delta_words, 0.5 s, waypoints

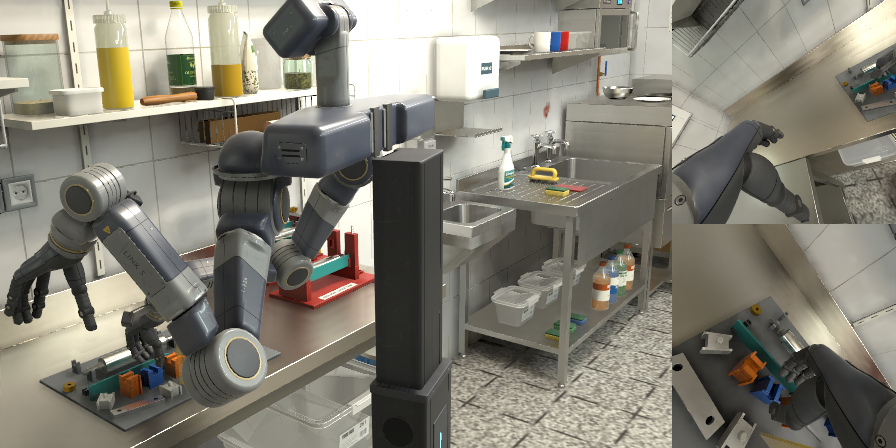R -440 696 1466, 12 98 13, -84 3 55, 38, tips 15 20 124, 21 73 125, 4 73 125, -12 74 122, -28 76 109. L -431 406 1008, 0 100 0, 90 0 -43, 96, tips 15 12 123, 21 -106 124, 4 -106 125, -13 -107 122, -28 -104 102. Base. Camera 768, -1 26 97, 100 3 0

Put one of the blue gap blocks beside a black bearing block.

R down 33 away 1 tipaway 0 close 1t500500500i500499500m500500500r500500500l500500500 L right 0 B500500500
